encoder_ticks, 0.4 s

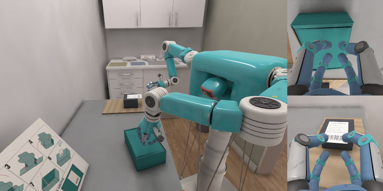R joints 52 106 -136 139 -72 -81 -75, 273 -484 937, 97 -13 -22, -25 -64 -73, 36, tips 0 -25 123, 25 0 123, 0 25 123, -25 0 124. L joints 81 38 -74 85 -93 73 107, 524 86 947, 11 -21 -97, 72 70 -7, 20, tips 0 17 123, 17 0 123, 0 -17 123, -16 0 123. Torso joints 457. Base. Camera 710 565 1374, -32 -86 -40, -94 35 -1
2644,3251,503,3629,1234,1124,1194,36,0,-25,123,25,0,123,0,25,123,-25,0,124,2971,2485,1211,3020,994,2880,3270,20,0,17,123,17,0,123,0,-17,123,-16,0,123,457,0,0,2048

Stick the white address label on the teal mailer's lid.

2546,3152,618,3552,1276,1091,1189,36,0,-25,123,25,0,123,0,25,123,-25,0,124,2970,2484,1210,3020,993,2879,3270,20,0,17,123,17,0,123,0,-17,123,-17,0,124,459,0,0,2048
